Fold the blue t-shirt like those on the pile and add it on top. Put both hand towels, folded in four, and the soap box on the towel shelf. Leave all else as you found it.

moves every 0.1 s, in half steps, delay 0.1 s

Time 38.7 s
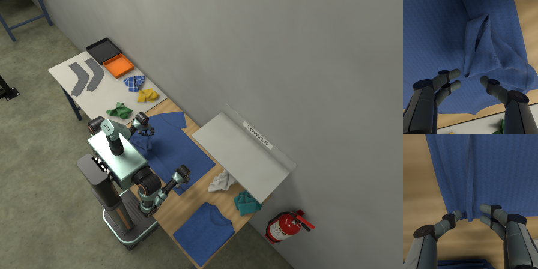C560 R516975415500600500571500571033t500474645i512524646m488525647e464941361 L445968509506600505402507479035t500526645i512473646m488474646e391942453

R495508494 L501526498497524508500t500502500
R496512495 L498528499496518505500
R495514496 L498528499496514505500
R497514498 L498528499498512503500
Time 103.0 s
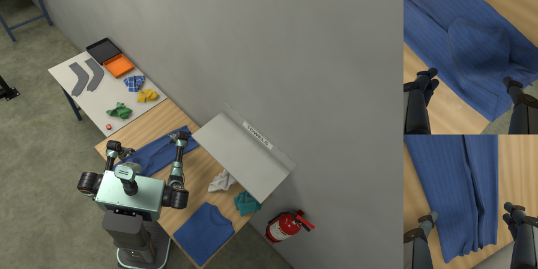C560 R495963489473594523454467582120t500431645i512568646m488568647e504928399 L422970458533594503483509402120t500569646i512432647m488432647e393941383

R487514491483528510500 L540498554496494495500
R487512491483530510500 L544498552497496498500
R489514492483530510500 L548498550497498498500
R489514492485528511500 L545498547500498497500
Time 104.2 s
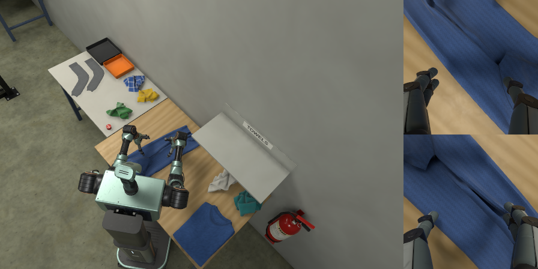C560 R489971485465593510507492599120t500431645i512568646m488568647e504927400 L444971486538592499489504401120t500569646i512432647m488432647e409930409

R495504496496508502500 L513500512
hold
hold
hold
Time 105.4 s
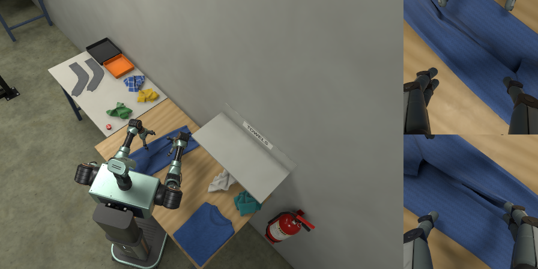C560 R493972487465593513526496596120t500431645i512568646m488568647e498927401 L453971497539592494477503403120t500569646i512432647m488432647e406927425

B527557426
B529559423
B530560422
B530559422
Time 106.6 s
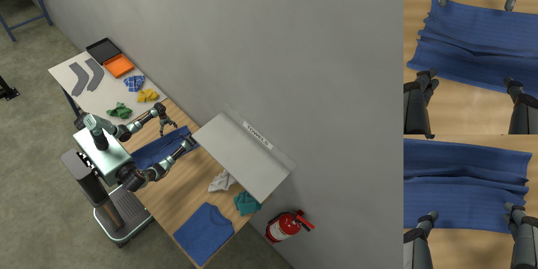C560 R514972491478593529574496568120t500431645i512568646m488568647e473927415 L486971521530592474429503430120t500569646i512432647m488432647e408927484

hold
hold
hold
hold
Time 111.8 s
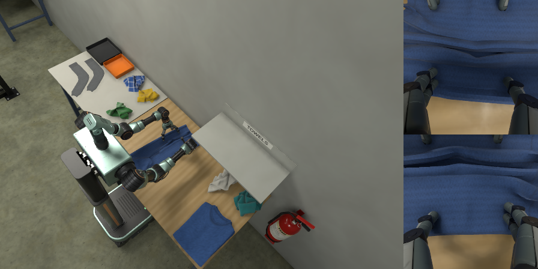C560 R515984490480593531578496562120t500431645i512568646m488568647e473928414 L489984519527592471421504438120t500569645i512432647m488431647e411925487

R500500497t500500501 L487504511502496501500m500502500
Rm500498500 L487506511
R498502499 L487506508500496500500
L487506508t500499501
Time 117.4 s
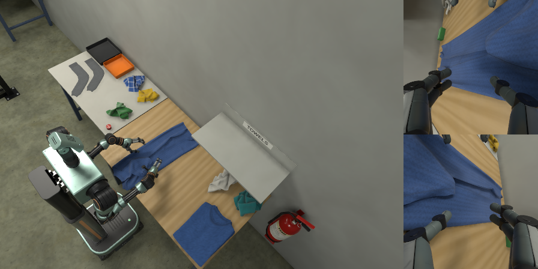C560 R465967445512558581549426546070t500456645i512543646m488543647e398940345 L433968478581558509451574454070t500544646i512457646m488457647e331940415

B428502504
B433502503
B435502503
B439501503
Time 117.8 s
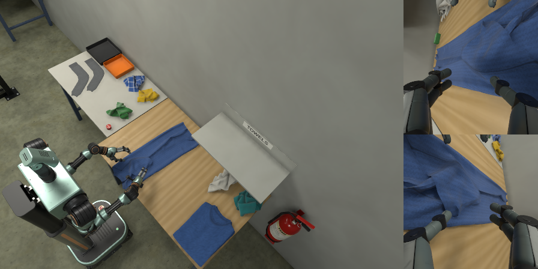C560 R442967425512558581548426546070t500456645i512543646m488543647e376941326 L409967458581558510452574453070t500544646i512457646m488457647e309941395

B446501503
B452501502
B459501502
B468501502
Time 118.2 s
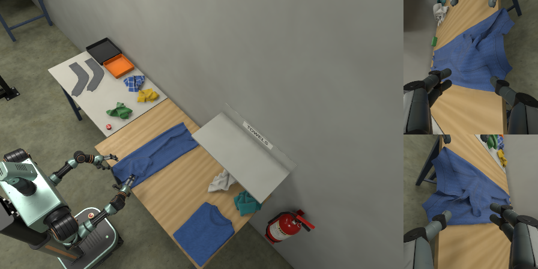C560 R422967408511558581548426547070t500456645i512543646m488543647e356941307 L390967441581558511452574453070t500544646i512457646m488457647e288941375

B477501501
B487501501
hold
hold
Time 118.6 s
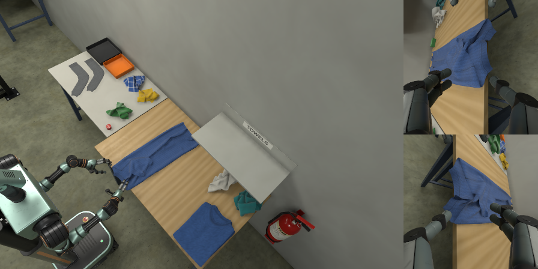C560 R416966403511558581548426547070t500456645i512543646m488543647e351941303 L383967435581558511453575453070t500544646i512457646m488457647e283941371

hold
hold
hold
R495508494 L495506496
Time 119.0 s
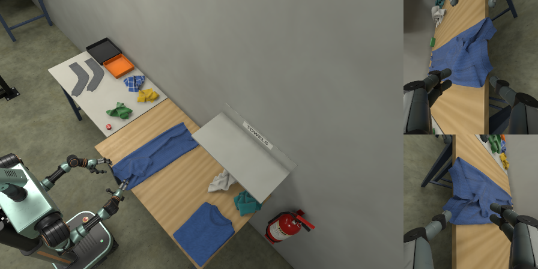C560 R417967404510558581548426547070t500456645i512543646m488543647e352941303 L384968436580558511452574453070t500544646i512457646m488457647e283941371

R496520495 L498520499
R498526496 L500528500
R498528496 L500526500
R496530495 L498528499
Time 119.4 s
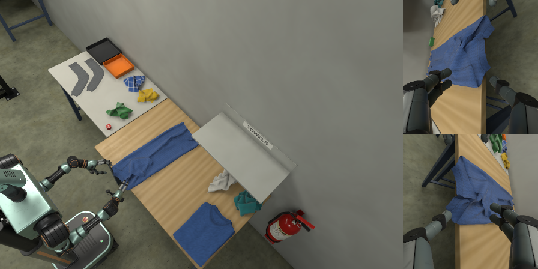C560 R416970403510558581548426547070t500456645i512543646m488543647e352941302 L383971436580558511452574453070t500544646i512457646m488457647e282941371

R496530495 L498530499
R499530494 L500530497
R499532494 L501530498
R500530497 L502528501500500497500
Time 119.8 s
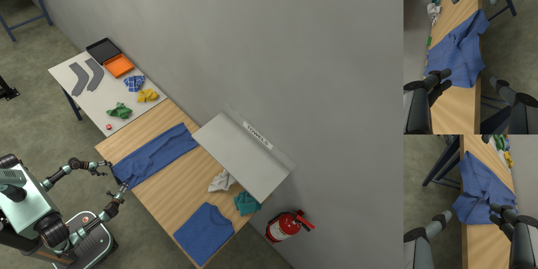C560 R416977402510558581548426547070t500456645i512543646m488543647e352941300 L383978436580558511452574453070t500544646i512457646m488457647e282941372

R503526500500498497500 L503526502
R513520509 L512520511
R520516520500500500500 L520516520
R522514524 L524514525
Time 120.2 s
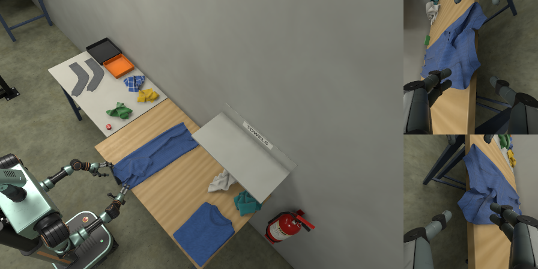C560 R417983403510558581547425548070t500456645i512543646m488543647e354941300 L385984437581557511453575453070t500544646i512457646m488457647e282941374

R522514521 L522514521
R515516513 L514514515
R508518506 L507514507
R502518501 L503516502
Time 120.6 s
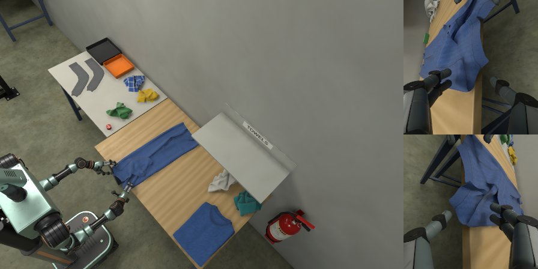C560 R421987408510558581547426547070t500456645i512543646m488543647e360942304 L390987442581557511453575453070t500544646i512457646m488457647e286942380

R500518500 L503516502
R500512500 L502512501
L500504500
hold
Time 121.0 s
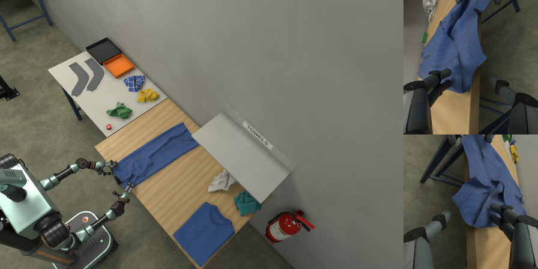C560 R422991408510558581547426547070t500456645i512543646m488543647e361942305 L390991443581557511453575453070t500544646i512457646m488457647e287942382

hold
hold
L498498499
L499498502
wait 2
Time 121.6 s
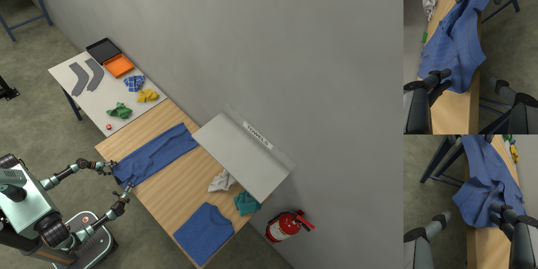C560 R422991408510558581547426547070t500456645i512543646m488543647e361942305 L390991443581557511453575453070t500544646i512457646m488457647e287942382

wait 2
L498500499
R498500499
R497502500 L501500498
L501500498
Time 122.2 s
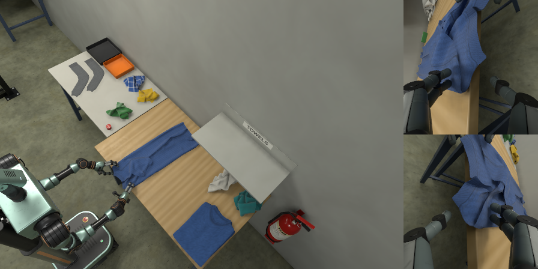C560 R422991408510558581547426547070t500456645i512543646m488543647e361942305 L390991443581558511453575453070t500544646i512457646m488457647e287942382

R498500499 L500502497
R498500499
R498502499 L500500497
L500500497
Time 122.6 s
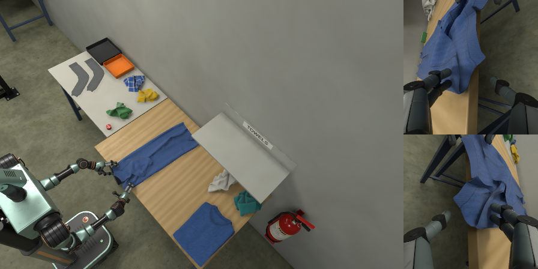C560 R422992408510558581547426547070t500456645i512543646m488543647e361942305 L391991443581558511453575453070t500544646i512457646m488457647e288942382

R498500499
R498500499 L498500499
R498502499 L498502499
hold
R497502500m500499500 L500502497
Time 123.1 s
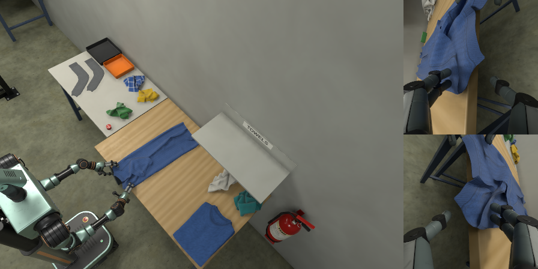C560 R422992408510558581547426547070t500456645i512543646m488544647e361942305 L391992443581557511453575452070t500544646i512457646m488457646e288942382

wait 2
Rm500498500 Lm500501500
hold
Rm500497500
Lm500502500
hold
R498500499m500496500 L498500499
R498500496 L496500495
R497500493 L495500494
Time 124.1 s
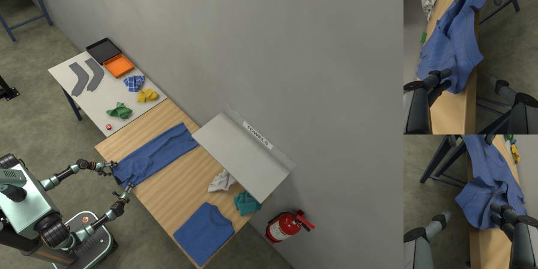C560 R421993408510558581547425547070t500456645i512543646m488544646e361942306 L391993442581557511453575453070t500544646i512457646m488456646e288942382

R496500492 L492500494m500503501
R494502491 L490500493
R494500491m500495500 L490500493
R495500489 L491498491m500505500
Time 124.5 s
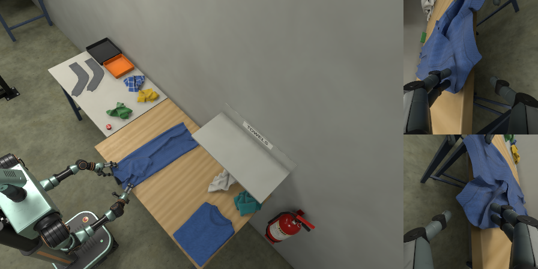C560 R421993407510558581547425547071t500456645i512543646m488545646e360942304 L389993441581557511453575453071t500544646i512457646m488455647e287942380

R495500489m500494500 L490498490
R495500489m500493500 L488500489m500506499
R495500486 L488500489
R495500486 L489500492
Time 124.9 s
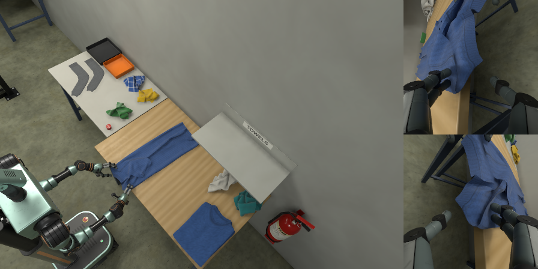C560 R420993405510558581547425547071t500456645i512543646m488545646e359942303 L387993440581557511453575453071t500544646i512457646m488455647e285942379

R494502488m500492500 L489500492
R495502489 L487500491m500505500
R495500489 L490500490m500506500
R495500489m500491500 L491498491
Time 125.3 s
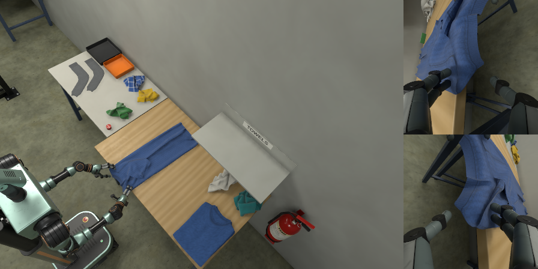C560 R419993403510558581547425547071t500456645i512543646m488545647e359942301 L385993438581557511453575453070t500544646i512457646m488456647e283941377

R494502491 L491498491
R494502491 L490500493
R494500491m500491500 L492500494
L495500496
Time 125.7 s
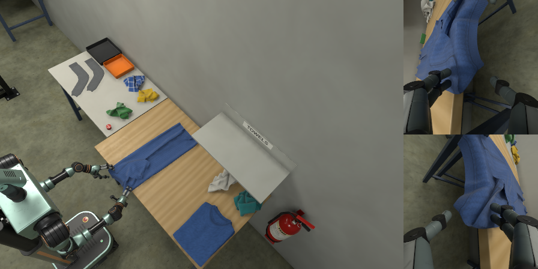C560 R419993401511558581547425547070t500456645i512543646m488544647e358941299 L384993436581557511453575453070t500544646i512457646m488457647e281941375

R498502496
hold
Lm500506500
Rm500491500
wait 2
R498502499500500500500t500501500i500499500m500493500 Li500501500m500505500
R500500500504500498500t500504500i500497500m500495500 L500498500504502498500t500496500i500503500m500504500
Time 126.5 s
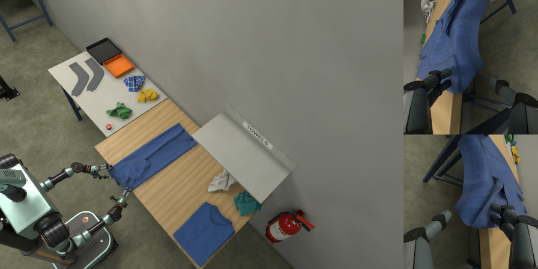C560 R419993401511558581547425547070t500456645i512543646m488544647e358941298 L383993436581557511453575453070t500544646i512457646m488457647e281941375

R503500502506500495500t500513499i500491499m500490499 L503498502507502493500t500487498i500510499m500510499
R505500504509500491500t500502500i500498500m500498500 L505498504510500490500t500499500i500501500m500501500
R505498504510500490500t500512498i500490499m500489499 L504498505510500490500t500489498i500509499m500510499
R503498502509500491500t500500501i500498501m500497500 L502498504509500491500t500500501i500502500m500503500
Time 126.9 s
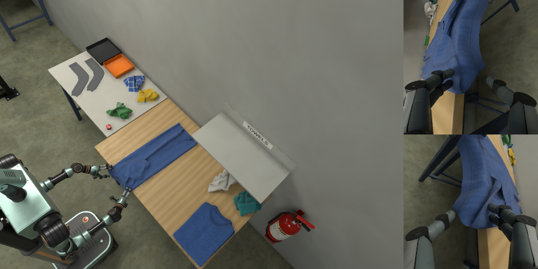C560 R419992401513554584543421544058t500464645i512537646m488541647e358941298 L384992437584553513456579457058t500537645i512463646m488460646e281941375

R503498502509500491500t500503501i500496501m500495500 L502496504509500491500t500494500i500505500m500505500
R503498502507500493500t500499501m500495500 L503498502507500493500t500484497i500512498m500513498
R503496502506502495500t500503500i500496500 L503496502507498493500t500497500i500504500m500505500
R503494502505500496500m500495500 L503494502505500494500i500501501m500505500
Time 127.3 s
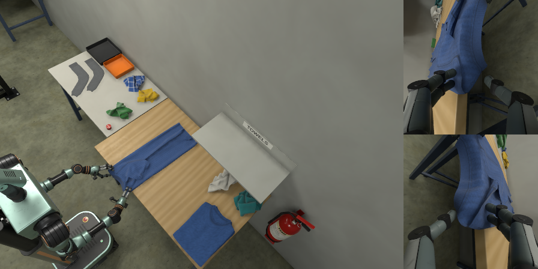C560 R420992402515547587538416539052t500466646i512534647m488537647e357941297 L385992438586548516461584462047t500530645i512468646m488464646e280941375

R502494501504500495500t500505500i500495500m500495500 L502496501502500497500t500498501i500502501m500504500
R502494501502500497500m500495500 L500494503501500498500t500486497i500509499m500510499
R500494503t500505500i500495500m500495500 L502494501t500497500i500504500m500505500
R500494503m500495500 L500492500t500502501m500504500
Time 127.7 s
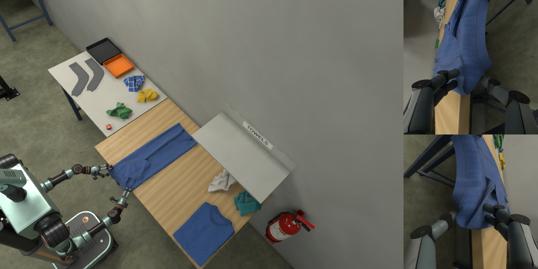C560 R421991403517545588536414536043t500470646i512529647m488532647e357941297 L385991438588545517463586464035t500524644i512474646m488470646e280941375

R500492503499500502500t500505500i500495500m500495500 L500492500499500502500t500499501i500501500m500503500
R502492501496500505500m500495500 L500492500498500503500t500486496i500510498m500511498
R500490500495500506500t500505500i500495500m500495500 L502492501495500504500t500497500i500504500m500504500
R500490500493500507500i500496500m500495500 L500490500493500507500i500502501m500504500
